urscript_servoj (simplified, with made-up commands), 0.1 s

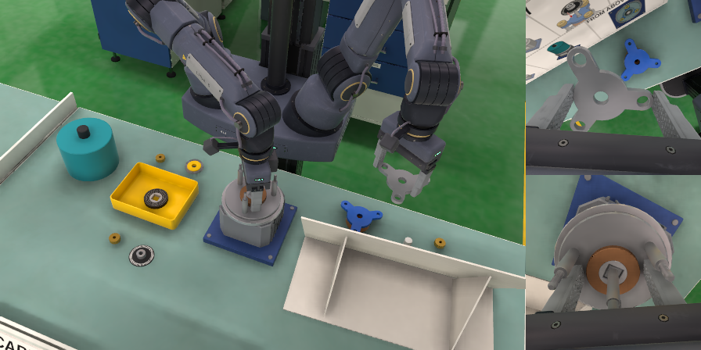R joints -25 55 29 76 -39 74 124, 442 113 122, 0 0 -100, -87 -50 0, 67. L joints -46 6 -67 96 -14 75 -48, 372 388 227, 0 0 -100, -50 -86 0, 86. Torso joints 477. Base. Camera 1066 334 916, -64 -21 -74, -36 93 4
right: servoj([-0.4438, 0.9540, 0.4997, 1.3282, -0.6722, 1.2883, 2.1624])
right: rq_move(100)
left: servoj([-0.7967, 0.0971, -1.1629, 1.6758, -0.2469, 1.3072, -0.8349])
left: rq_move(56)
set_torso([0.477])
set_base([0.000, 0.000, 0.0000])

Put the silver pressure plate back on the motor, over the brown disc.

right: servoj([-0.4410, 0.9538, 0.5081, 1.3213, -0.6742, 1.3012, 2.1614])
left: servoj([-0.7982, 0.0962, -1.1627, 1.6754, -0.2488, 1.3078, -0.8330])
left: rq_move(79)
set_base([0.000, 0.000, 0.0002])
